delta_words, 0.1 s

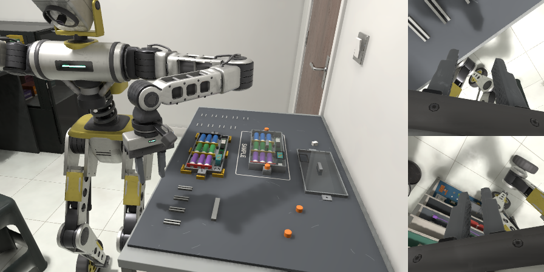R -598 397 642, 0 100 0, -57 0 82, 15. L -127 430 627, 1 100 -1, -87 0 -49, 43. Base. Camera 516, 1 45 89, 100 -1 0

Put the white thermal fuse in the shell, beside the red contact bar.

R right 1 near 1 L right 1 tipaway 0 B500500558
